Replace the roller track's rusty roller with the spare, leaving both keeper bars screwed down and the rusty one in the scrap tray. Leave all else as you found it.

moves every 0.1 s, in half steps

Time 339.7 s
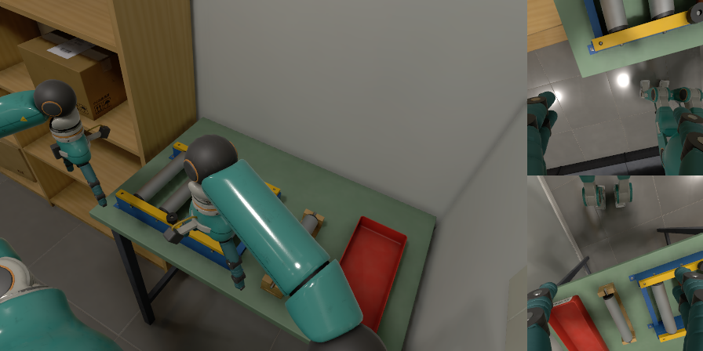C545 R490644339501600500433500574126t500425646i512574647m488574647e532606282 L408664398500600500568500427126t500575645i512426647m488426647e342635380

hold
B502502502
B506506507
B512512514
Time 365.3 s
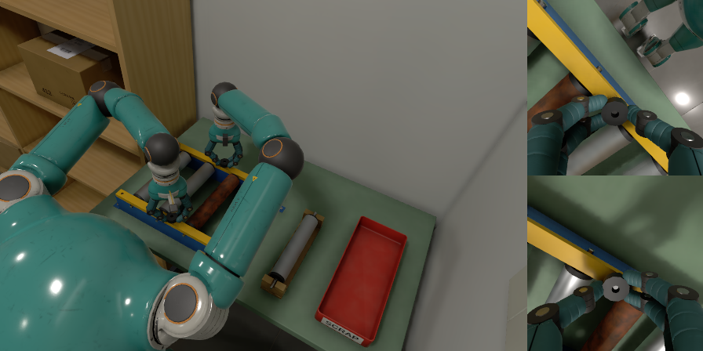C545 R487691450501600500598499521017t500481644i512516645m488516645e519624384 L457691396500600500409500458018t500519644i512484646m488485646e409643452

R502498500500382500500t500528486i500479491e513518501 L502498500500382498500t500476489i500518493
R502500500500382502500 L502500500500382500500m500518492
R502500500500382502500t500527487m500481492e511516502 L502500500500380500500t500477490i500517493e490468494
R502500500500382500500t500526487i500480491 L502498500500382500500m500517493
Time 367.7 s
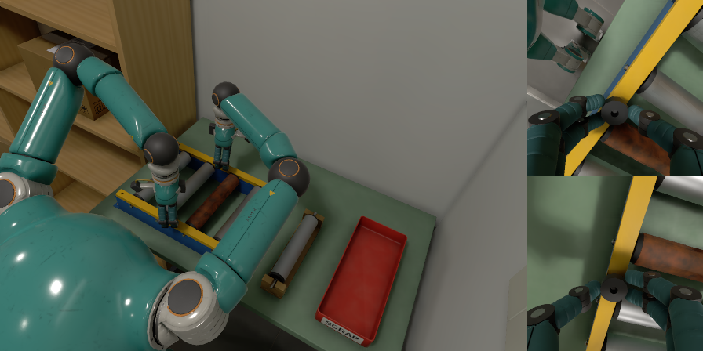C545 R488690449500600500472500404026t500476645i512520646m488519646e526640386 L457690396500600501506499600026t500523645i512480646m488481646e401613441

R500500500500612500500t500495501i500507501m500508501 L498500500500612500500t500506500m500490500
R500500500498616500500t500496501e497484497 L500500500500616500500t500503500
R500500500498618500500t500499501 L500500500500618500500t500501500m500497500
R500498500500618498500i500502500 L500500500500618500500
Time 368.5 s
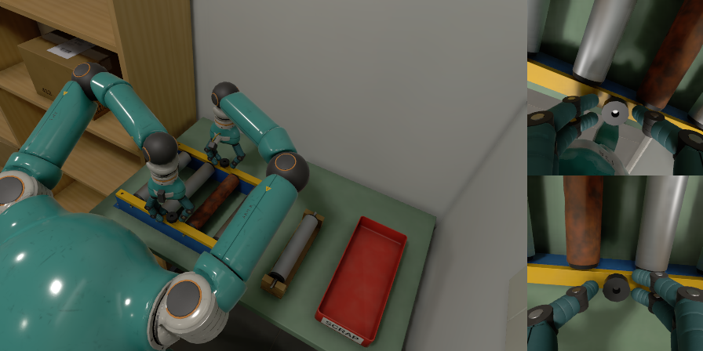C545 R488690449501600500412501547036t500473645i512526646m488526646e524635386 L457690396501600500597499474037t500528645i512474646m488473646e404628449

R500498500500620500500e495482497 L502500500502618500500e510528508
R500500500500618500500 L502500500502618500500
R500498500500616500500e495484497 L500500500500616500500e505518503
R500500500500614500500 L500500500500614502500
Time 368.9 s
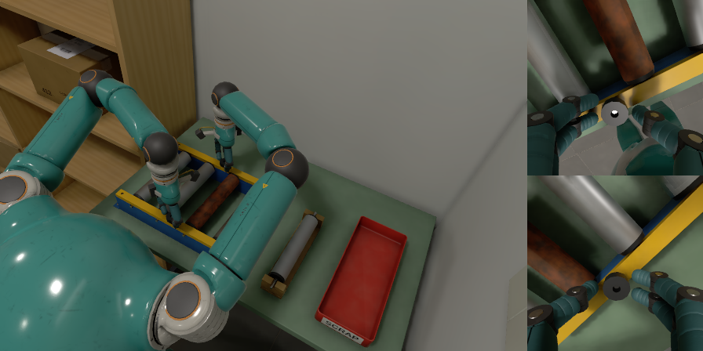C545 R488690449501600500480500598036t500473645i512527646m488526646e523632385 L457690396501600500542499409037t500528645i512474646m488474646e405634451

R500498500500614500500e493482498 L500500500500614500500e505522505
R500502500500616500500 L500502500500616500500
R500500500500616500500e491482498 L500500500500618500500
R500500500500616500500 L500500500500618502500
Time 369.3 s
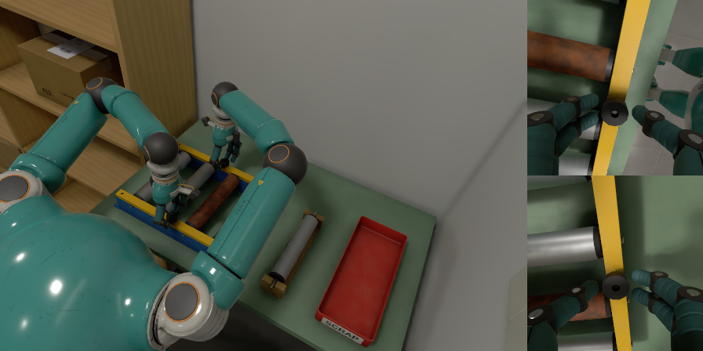C545 R488690449501600500563500578036t500473645i512527646m488526646e522628384 L457690396500600499456500410037t500528645i512474646m488474646e407640452

R500498502500618500500e491480496 L500500500500616502500e508524500
R500500500500618500500 L500500500500616500500
R498500500500618500500e489480496 L500500500500618500500
R500502500500616500500 L500502500500618500500e510524500
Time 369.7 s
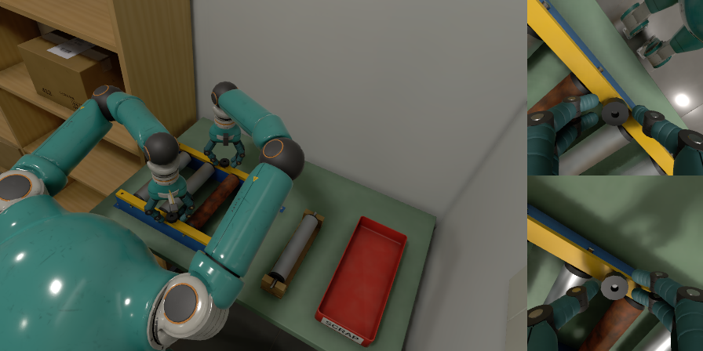C545 R488690449500600500600500500036t500473645i512527646m488526646e520624384 L457690396500600500403500477037t500528645i512474646m488474646e410646452

R500500500500610500500t500507500i500494500m500494500 L500500500500610500500t500495500i500506500m500506500e500498500
R500502498500592500500t500502500i500499500m500498500 L500500500500592500500t500496500i500501500m500502500
R500500500500568500500t500513496i500490497m500490497 L500500500500568500500t500488497i500509498m500509498e505504497
R500500502500534500500t500524489i500481493m500481493 L502502500500534500500t500497500i500504500m500505500
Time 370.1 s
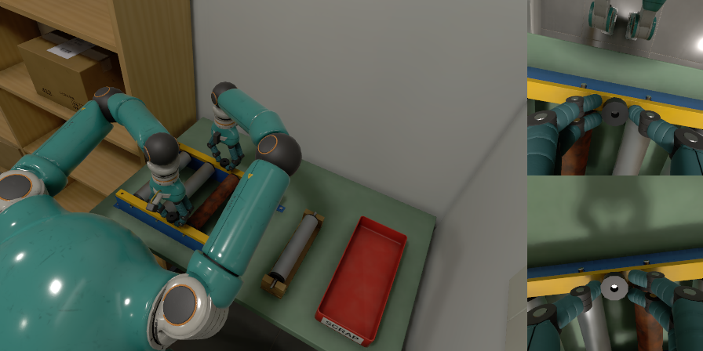C545 R487690449500600500582500443023t500479644i512520645m488519645e518621383 L456690396500600500407500537025t500522644i512479646m488479646e410647452

Rt500534481i500473489m500473489 Lt500502501
R504500499t500531483i500479491m500478491 L502500500i500503501m500503501
Rt500532483i500477491m500477490 Lt500498500i500501500m500501500
Lt500482494i500512496m500512496
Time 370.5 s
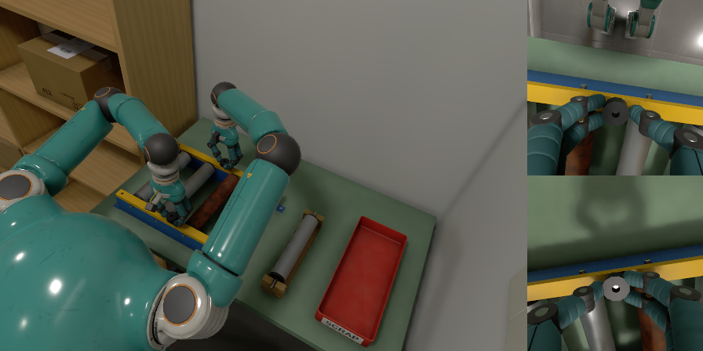C545 R487691450500600500581500442018t500481643i512516644m488516644e517621383 L457691396500600500407500538024t500523645i512482646m488483646e410647452

R504498499500498500500 L500500500500498502500t500469485i500522490m500522490
R504498499500476500500 L502500500500476500500t500466482i500526488m500525488
R504500499500446500500 L502500500500446500500t500470484i500524489m500523489
R504500499500416500500e508512500 L501498498500416500500e492476500
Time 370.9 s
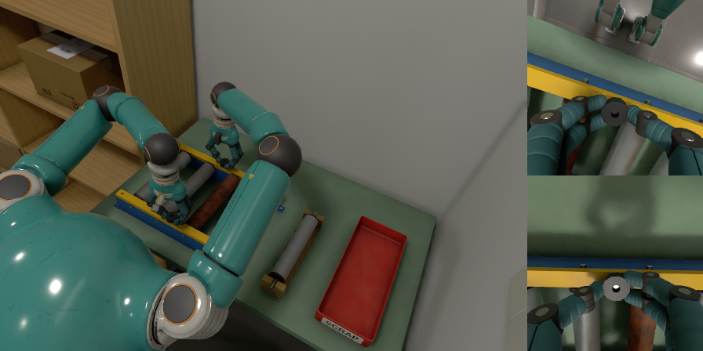C545 R487691450500600500594499466017t500482644i512517645m488516644e518622383 L457691396500600500401500511019t500520644i512483646m488485645e410647452

R504500499500392500500 L501498498500394500500t500471486i500523490m500521491
R504500499500382500500 L502498500500386500500t500472486
R504500499500380502500e515518503 L502498500500382500500e487468497
R504500499500382502500 L502498500500382498500t500473487i500522491m500520492
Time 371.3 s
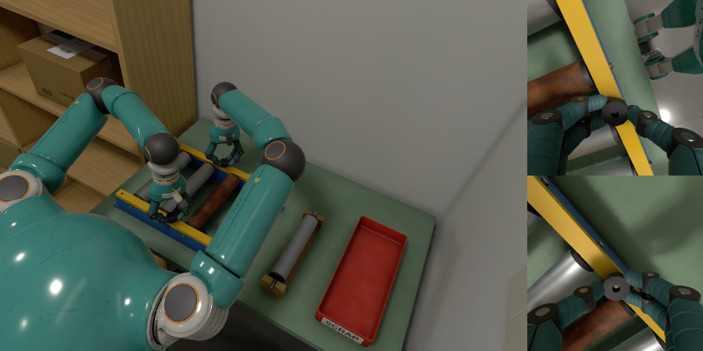C545 R487691449500600500587500549017t500482644i512517645m488516644e521626384 L457691396500600499427500432019t500520644i512483646m488485645e408640452

R502500500500380500500 L502500500500382498500
R502500501500380500500e507518502 L502498500500382500500i500521491e490466494
R502500501500382500500 L502498500500382500500t500474487
R502500500500382500500 L502500500500380500500t500474488m500519492e490468492
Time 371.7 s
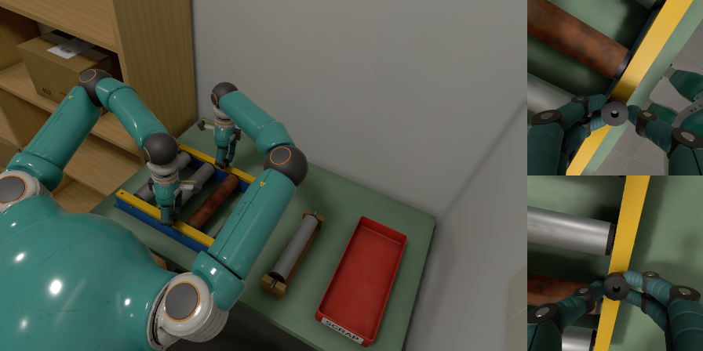C545 R488691449501600500515500599017t500482644i512517645m488516644e523630384 L457691396501600500508500400019t500520644i512483646m488485646e405634451

R500500500500382502500e507514502 L502500500500382500500
R500500500499384502500 L500498500500382500500
R500500500500382500500 L500500502500382498500e489466488
R500500500500382500500 L500500502500382498500
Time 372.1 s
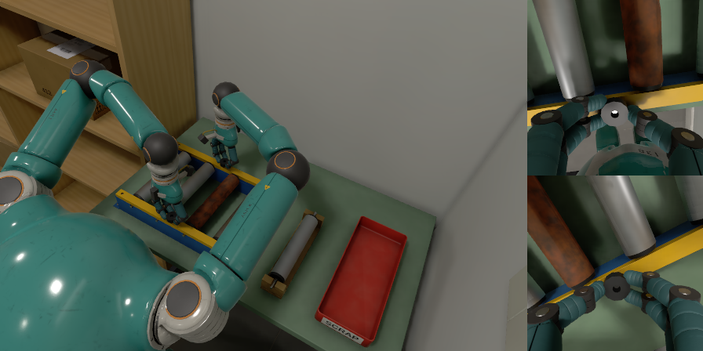C545 R488690450500600500433500574017t500482644i512517645m488517645e524633385 L457690396501600500582499443019t500520644i512483646m488485646e403626449

R498500499500382500500e501510504 L500500500500382500500
R498500499500382500500 L500500502500384500500t500475489i500520492
R498500499500382498500 L500500502500384500500e491464481
R497500497500382498500 L500500500500382500500
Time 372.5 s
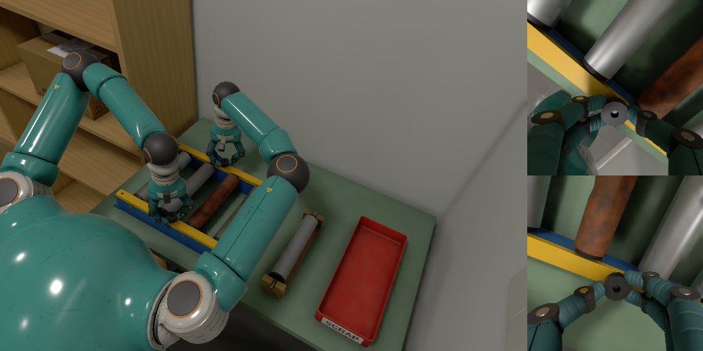C545 R488690450500600500400500494017t500482644i512517645m488517645e525636386 L457690396501600500596499528019t500520645i512483646m488485646e402619445

R499500496500384500500e502508501 L498500500502382500500
R499500496500382500500 L499500502502382500500
R499502494500382500500 L498500500500382500500
R499502494500382498500e500510502 L498500500500382500500t500476489m500518492e494464477
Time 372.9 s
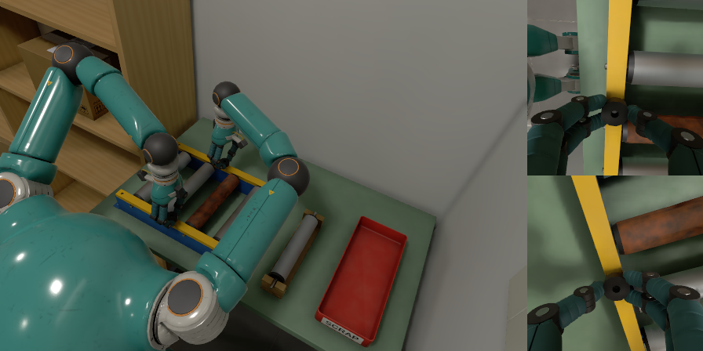C545 R487690450500600500442500419017t500482644i512517645m488516645e525639386 L457690396501600500538499592019t500520645i512483646m488485646e401612441

R501502494500382498500t500527486i500480491m500480491 L498500500500384500500t500480491i500517494m500515494
R501502494500398500500t500512495i500491497m500491497 L498500500500398500500t500491497i500507498m500507498e498488490
R501502496500422500500t500499500i500501500m500501500 L500500500500420502500t500501500i500499500m500499500e503516512
R501502496500474498500t500499500i500502500m500502500 L500500500500476502500t500502500i500498500m500498500
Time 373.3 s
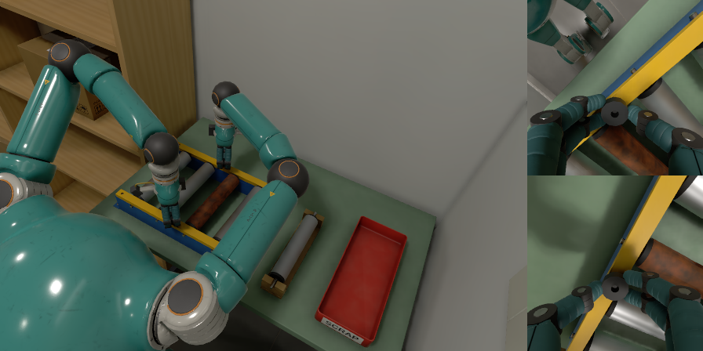C545 R487690450500600500504500400021t500479644i512517645m488517645e525641387 L457690396500600500473500596022t500522645i512481646m488483646e400609439

R503502497500534498500t500499499i500504500m500504500e500490498 L500500500500536500500t500503500i500497500m500498500
R501502498498580499500t500498499i500505500m500505500 L500500500500580500500t500503500i500497500m500497500
R502500500498608500500 L500500500500606500500t500505500i500494500m500491500
R500500500500616500500e499486496 L500502500500616500500t500503500m500490500
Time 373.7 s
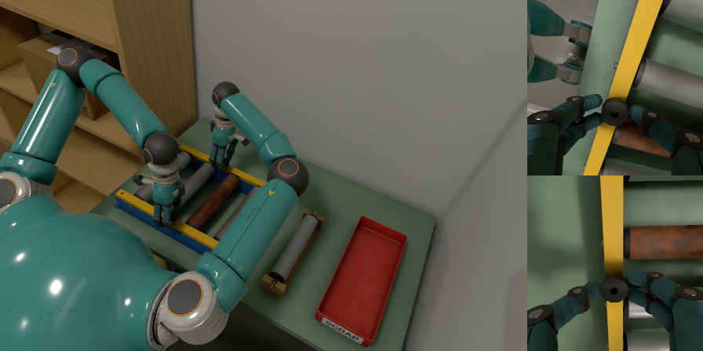C545 R488691450500600499445500417028t500476644i512522645m488521645e525640387 L457690396500600501535499594032t500526645i512477646m488477646e401615443

R500500500500618500500 L500500500500618500500t500502500m500493500
R500498500500620500500t500499501i500502501m500503501 L500500498500618500500m500498500
R500498500500620498500t500498501i500503501m500503501e496488499 L500500500500618500500i500499500
R500500500500616498500t500497501i500503501m500504501 L500500500500618500500
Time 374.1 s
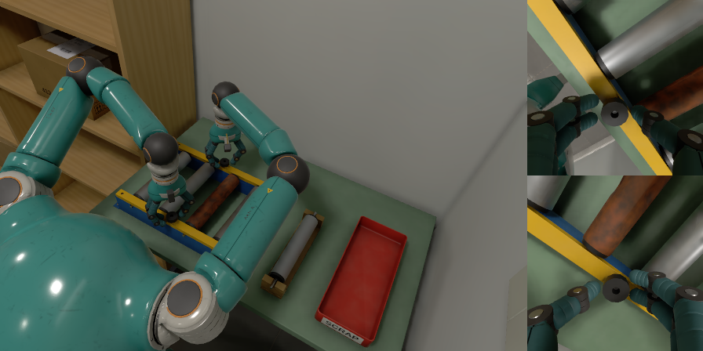C545 R488690449501600500400501491032t500475644i512524646m488524646e525637386 L457690396501600500595499532036t500527645i512474646m488473646e403623447

R500500500500618500500t500498501i500503501e497484497 L500500500500620500500t500501500e507528511
R500500500500618500500m500502501 L500500500500618500500
R500498500500620500500t500499501e497482495 L500500498500618500500
R500500500500618500500 L500502500500618500500
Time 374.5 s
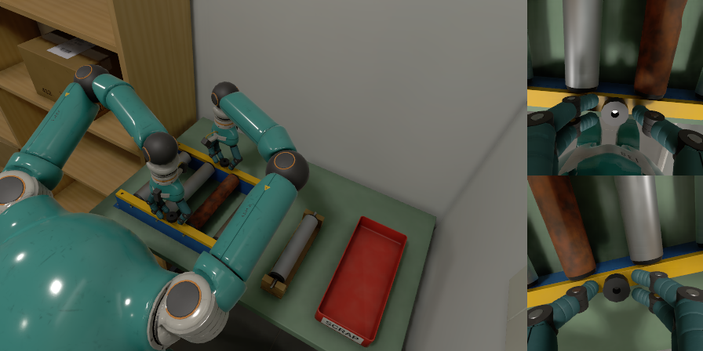C545 R488690449501600500431501572036t500473645i512526646m488527646e524634385 L457690396501600500584499446037t500528645i512474646m488473646e404630450

R500500500500618500500 L500500500500618500500
R500502500500616500500e495486497 L500500500500616500500e505514503
R500500500500614500500 L502500500500614500500
R500498500500614500500e493482496 L500500500500614500500e507520504
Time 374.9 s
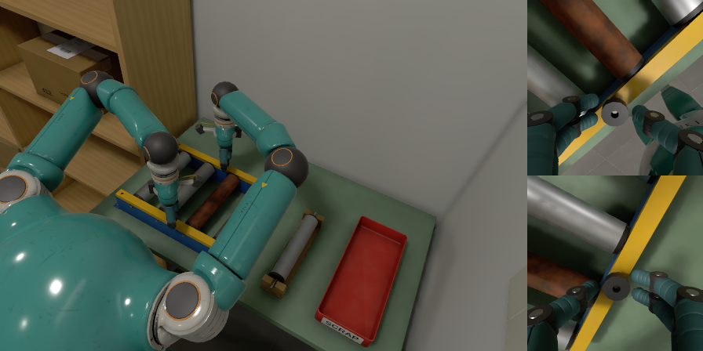C545 R488690449501600500510500599037t500472646i512526646m488527647e523631385 L457690396501600499513499401037t500528645i512474646m488473646e406635451

R500500500500616500500 L500500500500616500500
R500500500500618500500e492478494 L500500500500618500500
R500500500500620500500 L500500500500620500500
R500498500500618500500 L500500500500618500500e514526499
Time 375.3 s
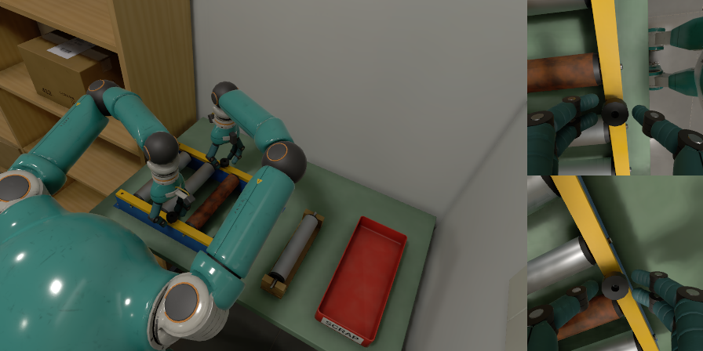C545 R488690449500600500584500554037t500472646i512526646m488527647e521627384 L457690396500600499431500428037t500528645i512474646m488473646e408642452

R500500500500616500500 L500500500500616500500
R500500500500616500500e487478497 L502500500500618500500
R500500500500618500500t500502500i500499500m500498500 L502500500500618500500t500499500i500501500m500501500e510520500
R499500502500604500500t500510500i500490500m500490500 L500502500502604501500t500491500i500510500m500509500e502494500
